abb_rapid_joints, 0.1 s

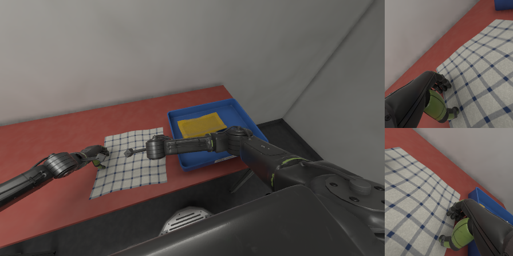R joints 52 11 -83 95 15 -89 86, 453 39 15, 1 1 -100, 100 -9 1, 50, tips 14 15 124, 21 80 125, 4 79 125, -13 80 122, -28 82 109. L joints 56 65 -85 105 35 -44 58, 479 303 15, 0 1 -100, -100 9 0, 49, tips 15 -15 124, 21 -79 125, 4 -79 125, -12 -79 122, -28 -82 109. Torso joints 467. Base. Camera 91 -21 609, 60 -19 -78, -30 -96 0
T_ROB_R: MoveAbsJ [51.7,10.6,-83.2,95.2,15.3,-89.0,86.4], vmax, fine, tool0;
T_ROB_R: g_MoveTo 49.7;
T_ROB_R: Set_thumb [14.5,14.5,124.2];
T_ROB_R: Set_index [20.9,79.8,125.3];
T_ROB_R: Set_middle [3.8,78.7,125.0];
T_ROB_R: Set_ring [-12.6,79.9,121.7];
T_ROB_R: Set_little [-27.7,81.9,108.8];
T_ROB_L: MoveAbsJ [56.2,65.0,-85.4,105.2,35.0,-43.7,57.8], vmax, fine, tool0;
T_ROB_L: g_MoveTo 49.2;
T_ROB_L: Set_thumb [14.9,-14.7,124.1];
T_ROB_L: Set_index [21.0,-78.8,125.2];
T_ROB_L: Set_middle [3.8,-78.9,125.0];
T_ROB_L: Set_ring [-12.2,-79.4,121.9];
T_ROB_L: Set_little [-27.7,-81.9,109.4];
Set_torso [466.6];
Set_base [0.0,0.0,0.0];

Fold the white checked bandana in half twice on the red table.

T_ROB_R: MoveAbsJ [51.3,10.6,-83.5,94.7,15.3,-88.7,86.4], vmax, fine, tool0;
T_ROB_R: g_MoveTo 50.4;
T_ROB_R: Set_thumb [15.0,13.3,124.3];
T_ROB_R: Set_index [20.7,79.9,125.2];
T_ROB_R: Set_middle [4.0,78.9,125.7];
T_ROB_R: Set_ring [-12.4,79.5,121.4];
T_ROB_R: Set_little [-27.7,82.0,108.8];
T_ROB_L: MoveAbsJ [56.1,64.7,-85.7,104.4,35.4,-43.4,57.4], vmax, fine, tool0;
T_ROB_L: g_MoveTo 50.0;
T_ROB_L: Set_thumb [15.2,-13.7,124.8];
T_ROB_L: Set_index [21.1,-79.3,125.7];
T_ROB_L: Set_middle [4.2,-79.2,125.9];
T_ROB_L: Set_ring [-12.2,-79.5,121.9];
T_ROB_L: Set_little [-27.6,-81.9,109.3];
Set_base [-0.1,0.1,0.0];
